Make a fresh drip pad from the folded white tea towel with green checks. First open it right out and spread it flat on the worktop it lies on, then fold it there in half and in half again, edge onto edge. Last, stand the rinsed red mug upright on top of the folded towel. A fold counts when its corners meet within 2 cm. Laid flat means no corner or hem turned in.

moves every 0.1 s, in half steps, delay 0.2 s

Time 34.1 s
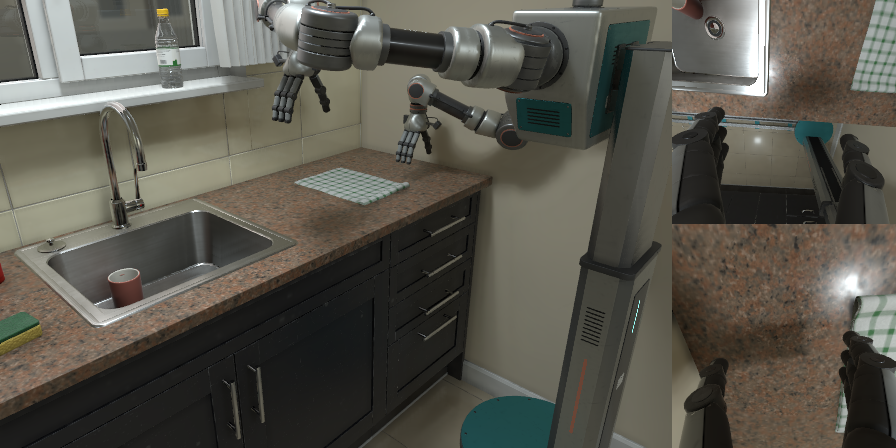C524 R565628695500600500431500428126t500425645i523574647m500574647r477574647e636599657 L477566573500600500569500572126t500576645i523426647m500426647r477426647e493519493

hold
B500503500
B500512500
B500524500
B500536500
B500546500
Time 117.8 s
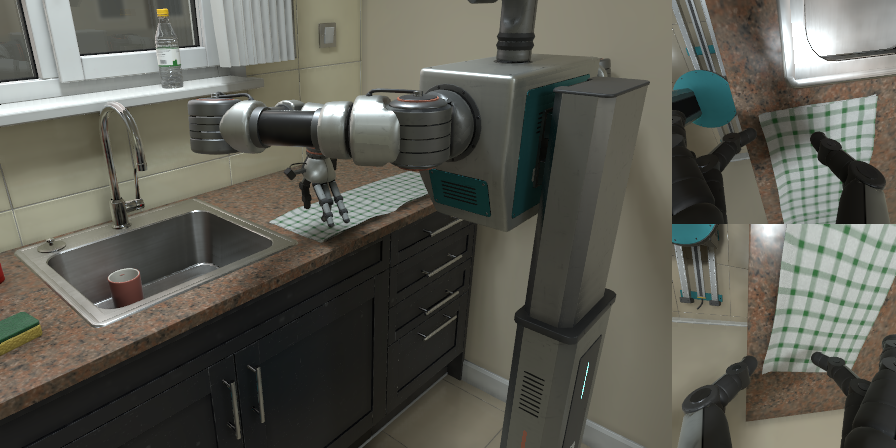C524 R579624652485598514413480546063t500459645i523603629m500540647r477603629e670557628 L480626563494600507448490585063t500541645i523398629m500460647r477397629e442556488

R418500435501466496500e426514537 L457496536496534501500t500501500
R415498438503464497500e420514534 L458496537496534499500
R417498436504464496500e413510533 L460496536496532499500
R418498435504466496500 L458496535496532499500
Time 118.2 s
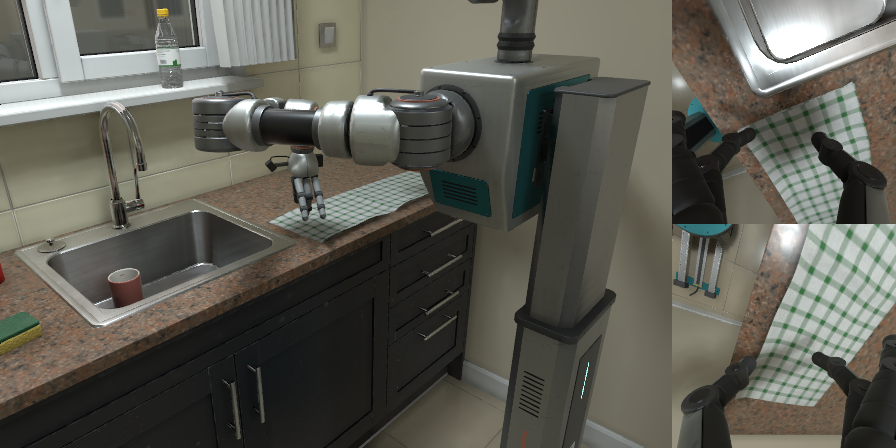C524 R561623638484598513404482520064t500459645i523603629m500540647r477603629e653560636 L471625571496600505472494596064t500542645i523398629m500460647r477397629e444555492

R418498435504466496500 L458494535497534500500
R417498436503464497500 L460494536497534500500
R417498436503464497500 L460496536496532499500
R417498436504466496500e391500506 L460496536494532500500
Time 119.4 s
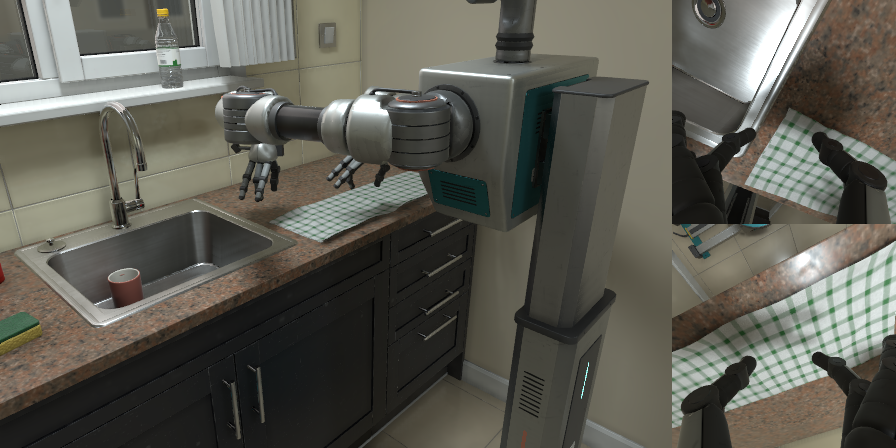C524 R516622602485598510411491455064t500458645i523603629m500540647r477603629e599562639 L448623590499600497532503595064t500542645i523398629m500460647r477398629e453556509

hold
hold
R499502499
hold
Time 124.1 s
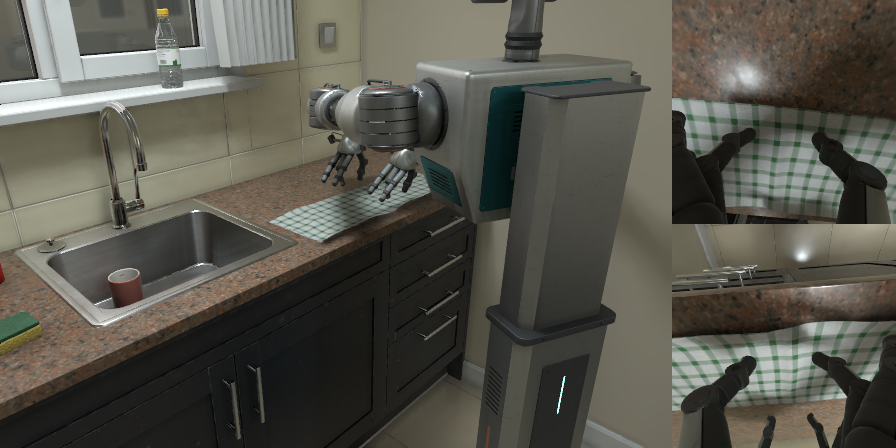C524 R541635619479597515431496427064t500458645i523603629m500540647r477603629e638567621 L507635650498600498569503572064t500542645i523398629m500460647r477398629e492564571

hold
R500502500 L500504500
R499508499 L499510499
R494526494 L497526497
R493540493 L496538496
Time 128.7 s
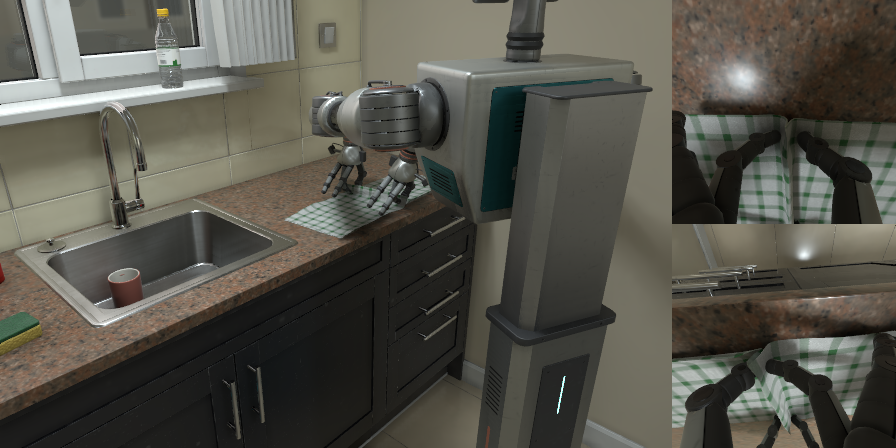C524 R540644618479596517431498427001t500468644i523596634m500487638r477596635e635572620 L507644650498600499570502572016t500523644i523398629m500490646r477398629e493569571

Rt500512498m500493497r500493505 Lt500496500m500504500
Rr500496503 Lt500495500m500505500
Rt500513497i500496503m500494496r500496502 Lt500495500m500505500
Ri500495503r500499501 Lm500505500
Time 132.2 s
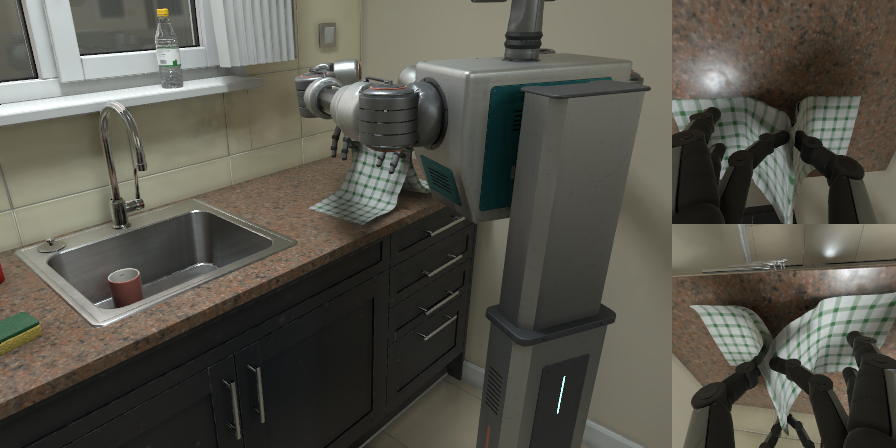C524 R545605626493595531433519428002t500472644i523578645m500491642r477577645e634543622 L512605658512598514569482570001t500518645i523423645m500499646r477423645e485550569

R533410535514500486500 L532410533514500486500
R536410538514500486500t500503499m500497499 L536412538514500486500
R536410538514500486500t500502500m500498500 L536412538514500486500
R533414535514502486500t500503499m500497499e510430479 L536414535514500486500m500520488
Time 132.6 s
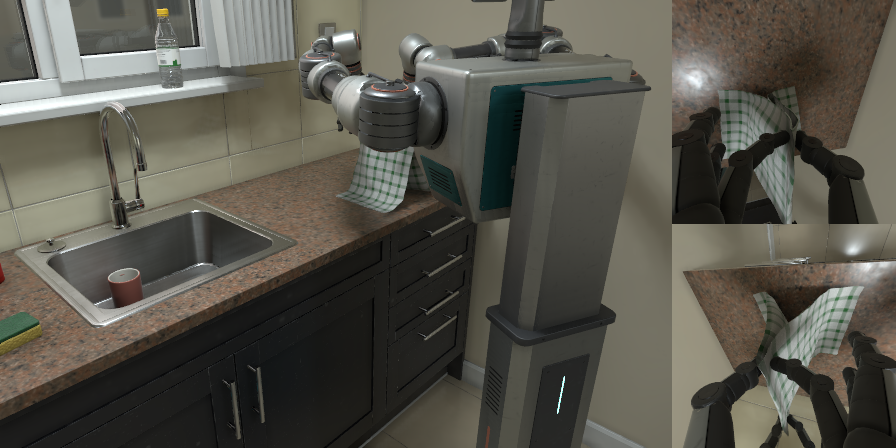C524 R551584633502591540435532431002t500472644i523578645m500492642r477577645e636530620 L518584665522595523566468568001t500518645i523423645m500499646r477423645e492541571

R523432522513502487500t500502499m500498499e502426474 L524432524514500488500
R512452511510500490500e494448480 L513452513511500491500
R501474504507500493500 L500474506
hold
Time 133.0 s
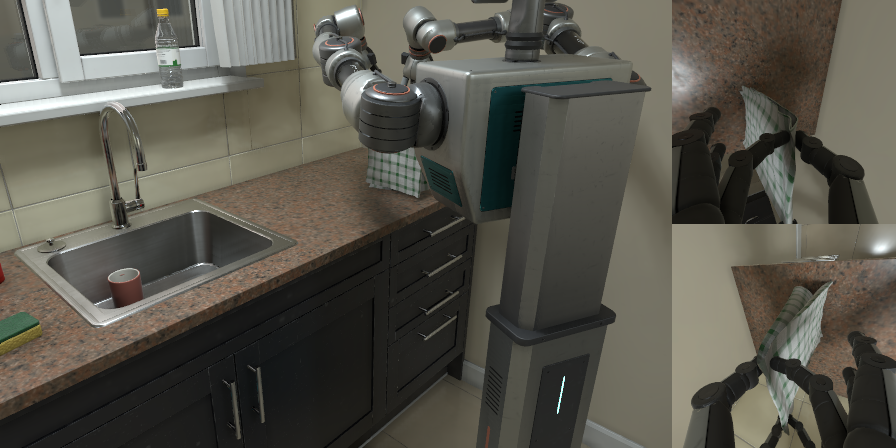C524 R558567639511587549438544435002t500472644i523578645m500491642r477577645e637517615 L525567671531589532563455564001t500518645i523423645m500500646r477423645e500535572

L500502503501498499500
L503502503
hold
hold
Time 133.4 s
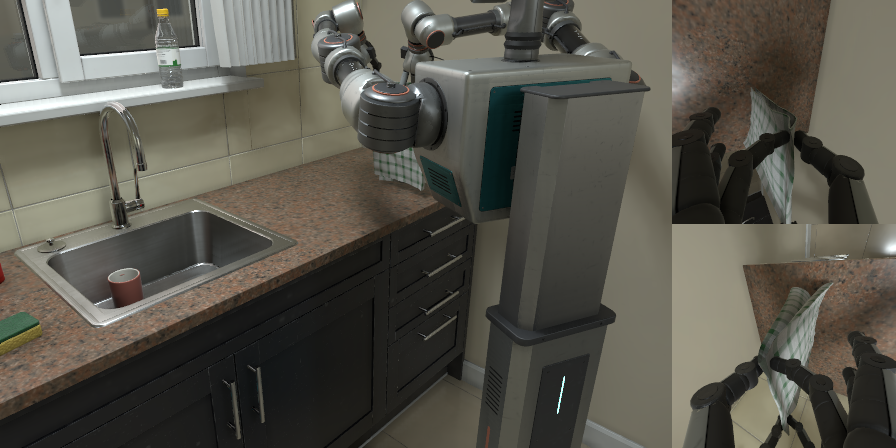C524 R558565640513585551439547436002t500472644i523578645m500491642r477577645e636516615 L525565672532588534561453563001t500518645i523423645m500500646r477423645e499535572

R500500500
L497502500
L497502500
hold
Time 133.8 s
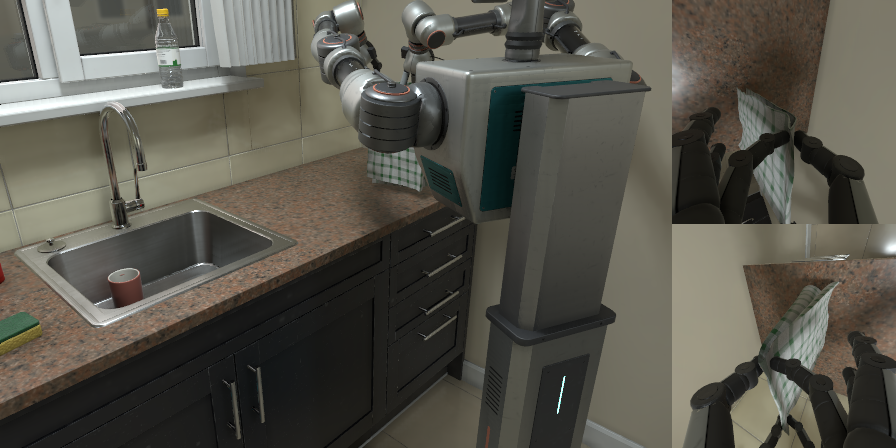C524 R558565640513585551439547436002t500472644i523578645m500491642r477577645e636516615 L525565672532588534561453563001t500518645i523423645m500500646r477423645e499535572

hold
hold
hold
hold
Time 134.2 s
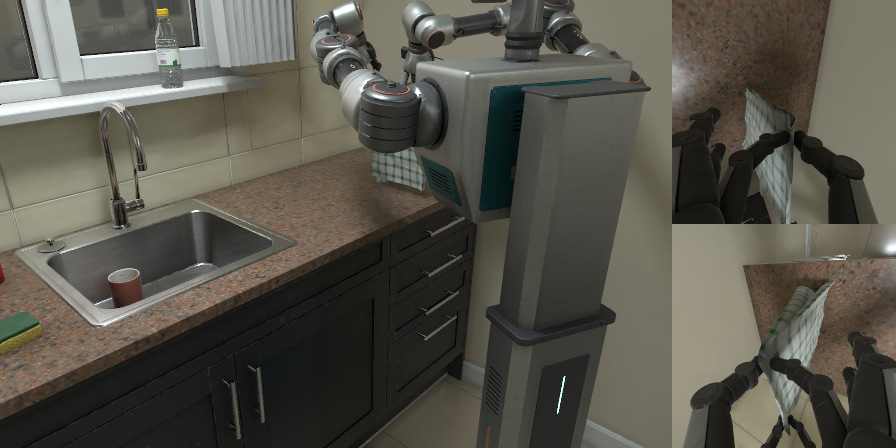C524 R558565640513585551439547436002t500472644i523578645m500491642r477577645e636516615 L524565672532588534561453563001t500518645i523423645m500500646r477423645e498535572

hold
hold
hold
hold
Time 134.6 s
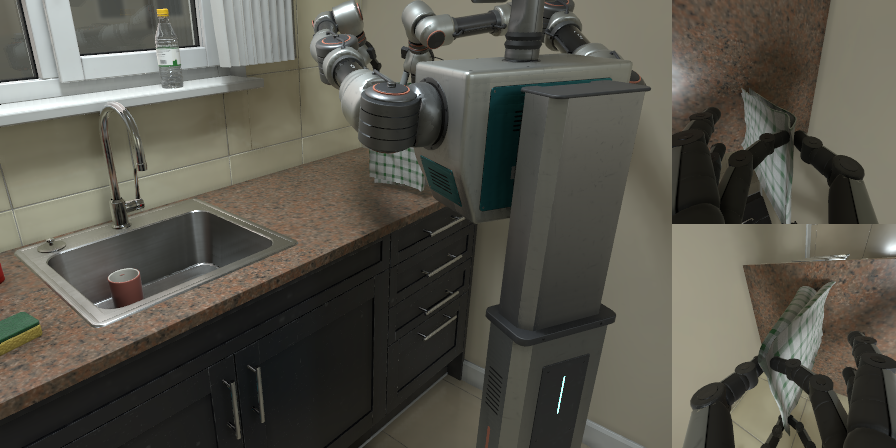C524 R558565640513585551439547436002t500472644i523578645m500491642r477577645e636516615 L524565672532588534561453563001t500518645i523423645m500500646r477423645e498535572

hold
hold
hold
hold
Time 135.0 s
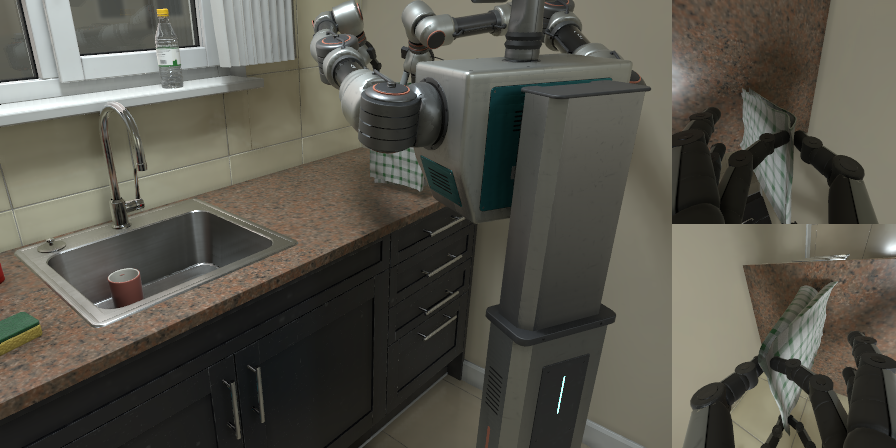C524 R558565640513585551439547436002t500472644i523578645m500491642r477577645e636516615 L524565672532588534561453563001t500518645i523423645m500500646r477423645e498535572

hold
hold
hold
hold
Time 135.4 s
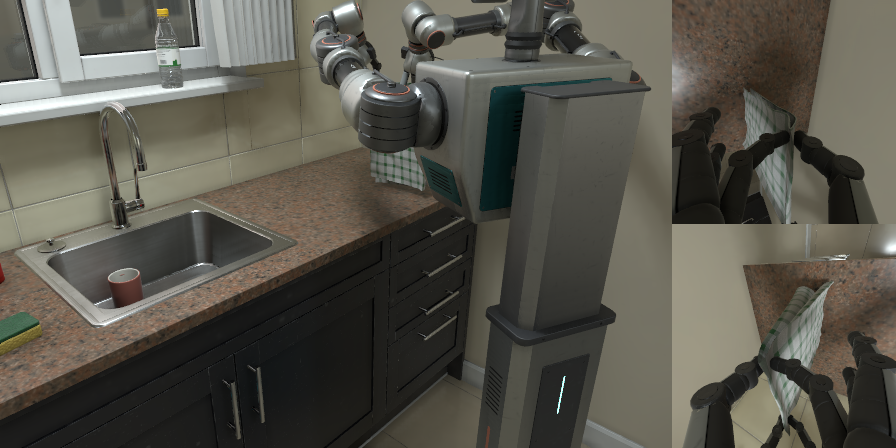C524 R558565640513585551439547436002t500472644i523578645m500491642r477577645e636516615 L524565672532588534561453563001t500518645i523423645m500500646r477423645e498535572

hold
hold
hold
hold
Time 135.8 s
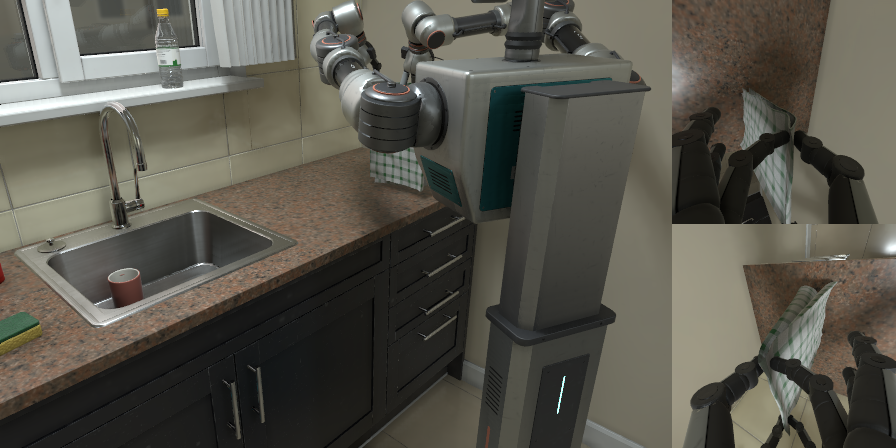C524 R558565640513585551439547436002t500472644i523578645m500491642r477577645e636516615 L524565672532588534561453563001t500518645i523423645m500500646r477423645e498535572

hold
hold
hold
hold
hold
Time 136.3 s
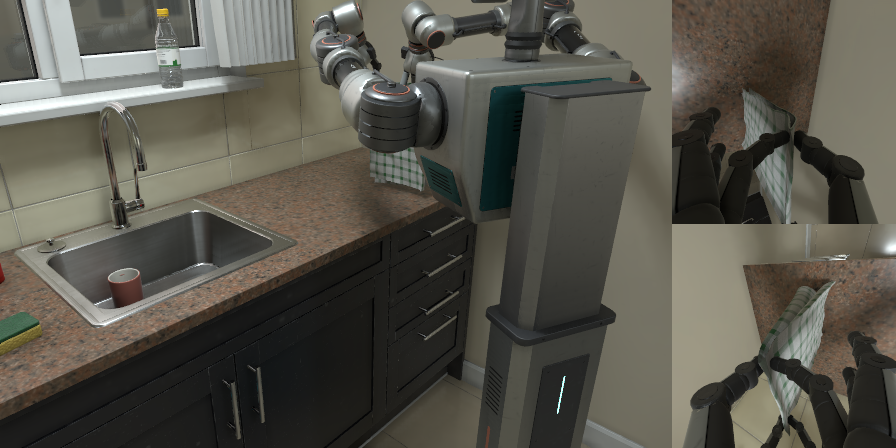C524 R558565640513585551439547436002t500472644i523578645m500491642r477577645e636516615 L524565672532588534561453563001t500518645i523423645m500500646r477423645e498535572

hold
R477530475499500501500 L477528478499500501500
R452560451496500504500 L453558454497500503500
R440572444494500506500 L438572443493502504500
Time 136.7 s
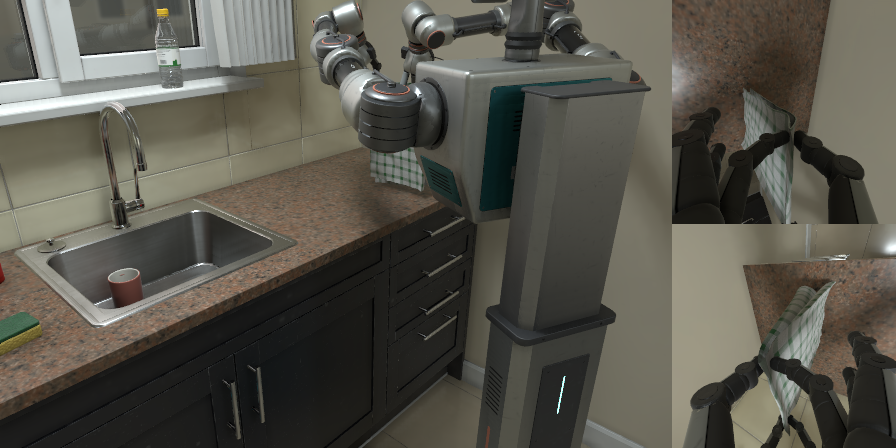C524 R557567638512586550439546436002t500472644i523578645m500492642r477577645e635517615 L523567670532589534562454564001t500518645i523423645m500500646r477423645e493537571

R441572446493500507500t500503500m500497499 L440574444492502506500
R450574446493500507500 L448576447492500506500
R454574447492500509500t500505499m500495497 L452574446490500507500
R452572448492500509500t500507498m500493495e453538499 L451574447490500507500
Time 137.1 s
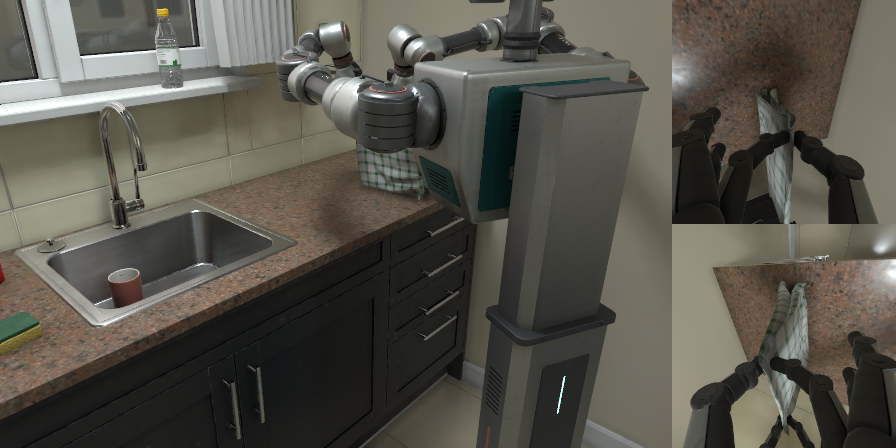C524 R544584626509588546437541434002t500472644i523578645m500491643r477577645e623525616 L511584658528591530564459566001t500518645i523423645m500500646r477423645e472546562

R450572449492500509500t500508498m500491495e453536497 L445574447492500509500
R445574447490500507500t500509497m500490493 L443576447493500507500
R447574446492500509500t500511497m500488492 L445574447492500506500
R451574447493498507500 L448574447490500507500
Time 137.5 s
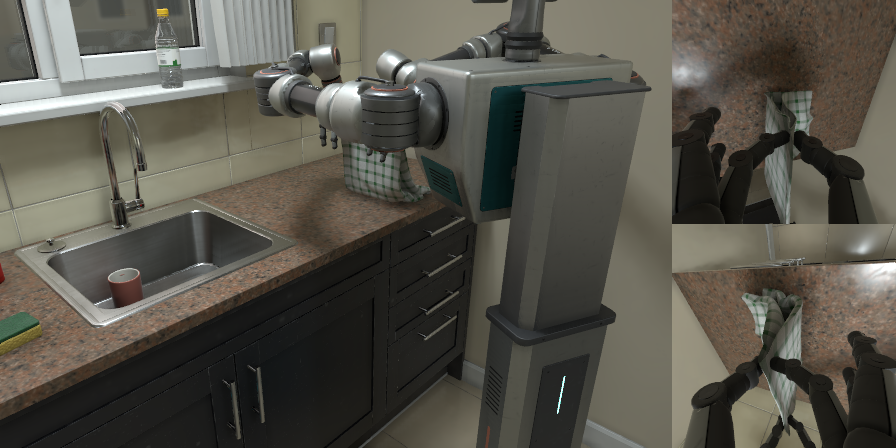C524 R533600614504591540435533432001t500472644i523578645m500491642r477577645e612534616 L499600646523594524566467568001t500518645i523423645m500500646r477423645e460553554

R452574448493498507500 L450574449492502509500
R450574449492500509500 L450572449492502509500
R448574447492500509500 L447574449490500507500
R447572446492500509500 L445574447490500507500
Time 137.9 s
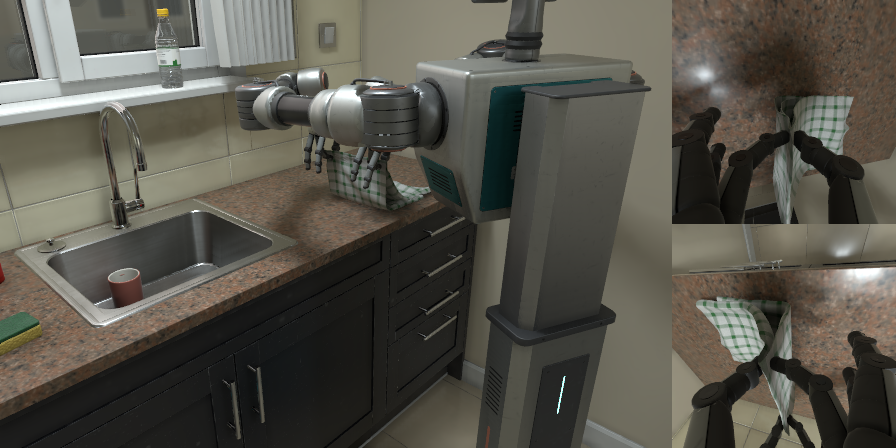C524 R522616602499594535433525430001t500473644i523578645m500491642r477577645e601546613 L488616634517597518568475569001t500518645i523423645m500499646r477423645e451559545

R447570446492500509500 L445570447492500509500
R445566444492500509500 L445566444493500507500
R444560443493498510500e454546467 L444558443493500507500
R451546450494498509500e460530470 L450546451493500507500
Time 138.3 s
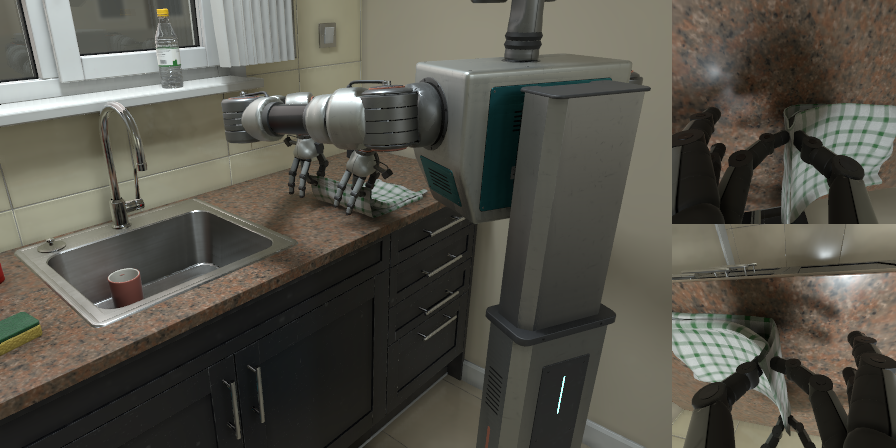C524 R510632590493595529432517429001t500473644i523578645m500491642r477577645e591558607 L476632622512599512569483571001t500518645i523423645m500499646r477423645e445565536

R463534461494500506500e471526475 L461532462494500506500e484500476
R475522474496500504500 L473522474
R484514482 L483514483497500503500
R493508493 L491508492
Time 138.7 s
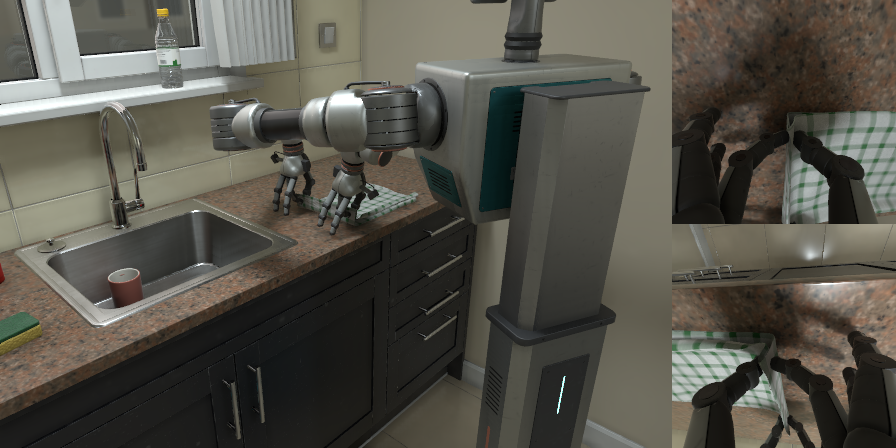C524 R501640580489596525432511428001t500473644i523578645m500491642r477577645e584564601 L467640613508599508569489571001t500518645i523423645m500499646r477423645e441566530

R499502499499500501500
hold
R501500501t500508498i500499500m500491494
Rt500505498m500494496 Lr500499500
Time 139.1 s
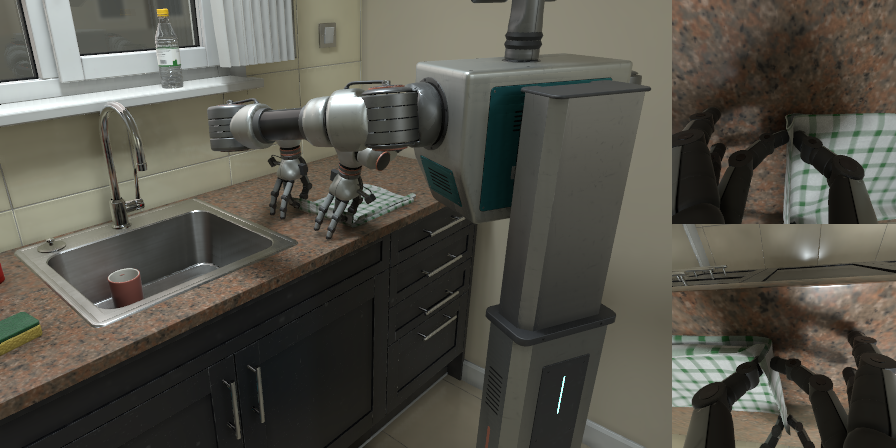C524 R500641580488596525432510428001t500473644i523578645m500491642r477577645e583565600 L466641612507599508570489571001t500518645i523423645m500499646r477423645e440566529

R499500499t500503499i500506497m500504500r500507497 L497500500t500491496i500493497m500509493r500493497
R496500496t500498500i500514492m500524504r500516491 L494500497t500504499i500484491m500487499r500486492
R494500494t500495501i500522486m500532504 L494500494t500513500i500480488m500472501r500482490
R496500496i500518488m500531503r500513491 L496500493t500516501i500484489m500470502r500484489
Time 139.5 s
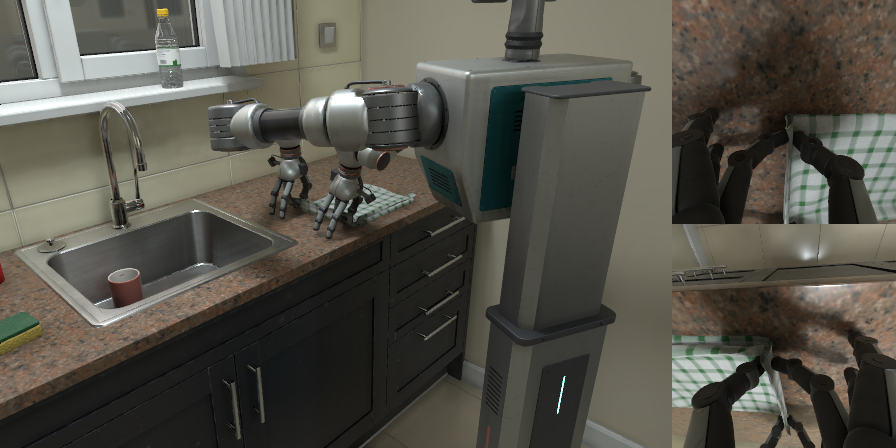C524 R500641579488596525432510428006t500473644i523583643m500498643r477584642e582565600 L466641612507599508569490571003t500517644i523416642m500497645r477417642e440566529

R496500496i500513490m500521501r500512491 L496500496i500488491m500479501r500487490
R496500496i500506495 L496500496t500506500m500492500
R494498494r500506495 L494500494
R491498492 L491498492
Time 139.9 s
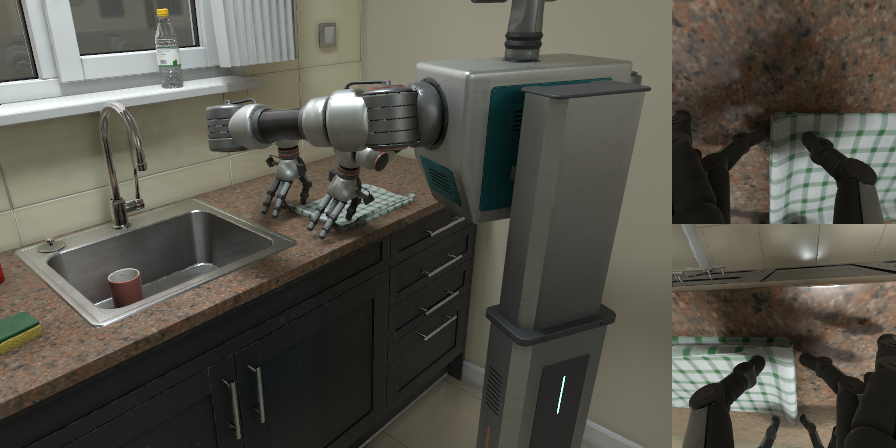C524 R499641578488596525432510428042t500469645i523601630m500528647r477600632e581566599 L465641611507599508570490571044t500531645i523398630m500469647r477399631e439566528

R486496486 L486496486
R481494479r500501499 L481492479
R478488476 L478488476
R477480478 L477480478
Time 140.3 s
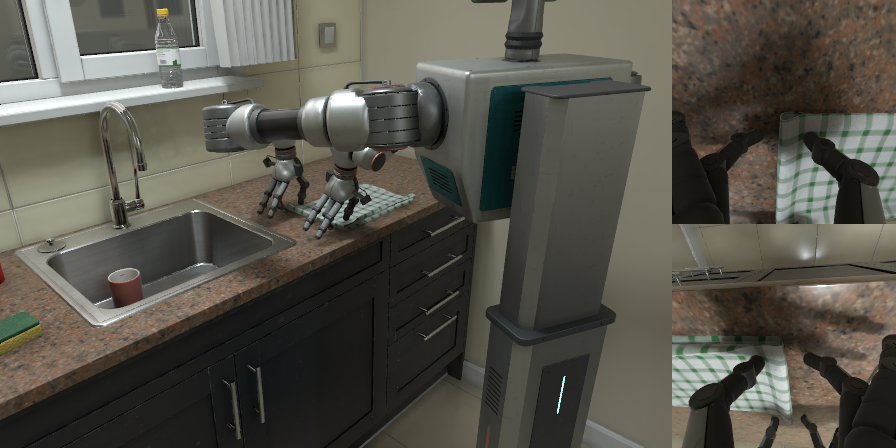C524 R496640575488596525432510428044t500468645i523602629m500530647r477602629e579566596 L462640608507599508570490571045t500532645i523397629m500469647r477398629e438565524

R481462482 L481462482
R487444487 L486444486t500503500m500497500
R497432497500498500500 L493426490t500509500m500492500
R510432510499492499500 L498422493500500503500t500514500m500486500
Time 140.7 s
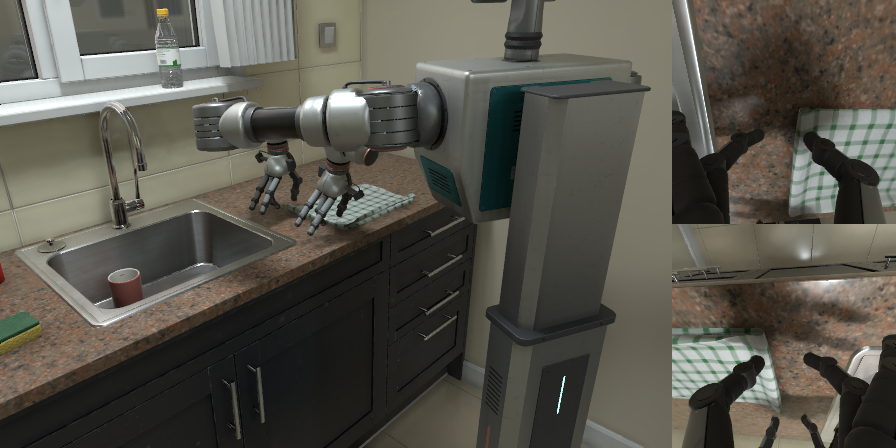C524 R492630571488596525432510428044t500468645i523602629m500530647r477602629e575562593 L457630603507599508569489571047t500533645i523397629m500468647r477398629e435562519

R530456529497482497500e533468535 L498442490500498506500t500515500m500485500
R547486546496474493500e550476546 L495468485502498510500
R556500554494468492500 L495482482503500511500t500507500
R558502556494466492500 L494484477503500511500
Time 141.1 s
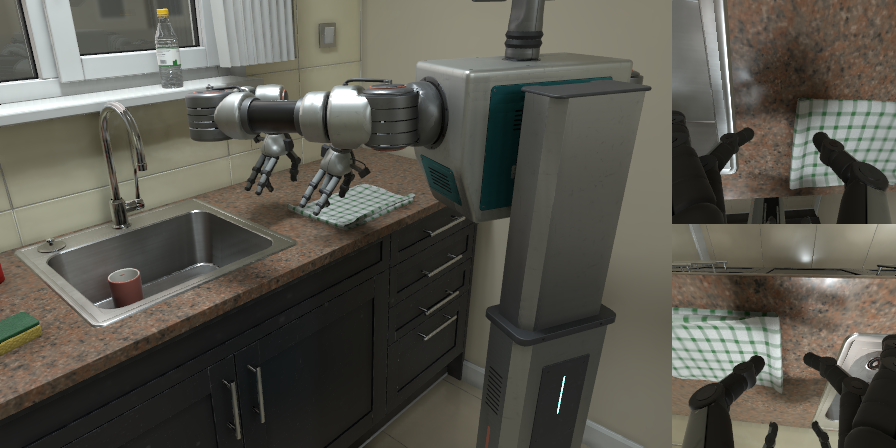C524 R498622577488597522441511420044t500468645i523602629m500530647r477602629e582555600 L457619601503600509569492572074t500546645i523397629m500454647r477398629e433555516

R558502556496466493500 L494484477502500510500
R558502556494466494500 L494484477503498511500
R558502556494466492500 L494486477503498511500
R558502556494468492500 L494486477503500511500
